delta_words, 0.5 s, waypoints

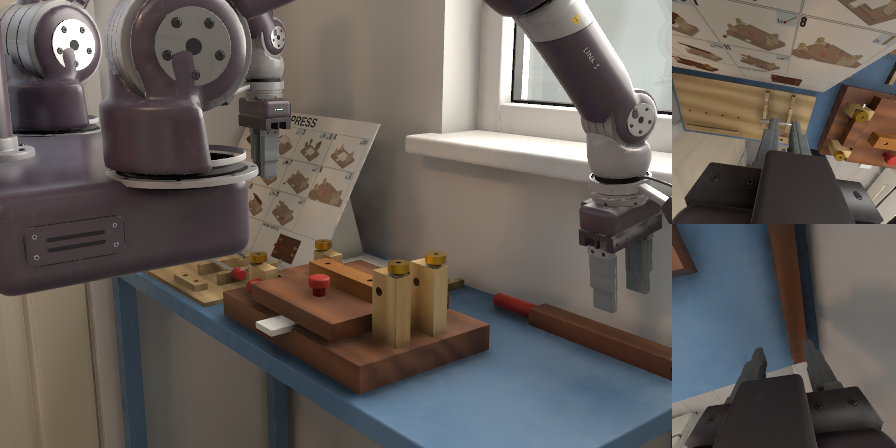R 353 307 889, 14 98 11, 81 -18 55, 54. L -125 220 1295, -1 100 0, 58 1 -81, 18. Base. Camera 409, 0 24 97, 100 1 0

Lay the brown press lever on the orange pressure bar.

R right 28 down 52 away 23 tipright 1 L left 1 B500500500
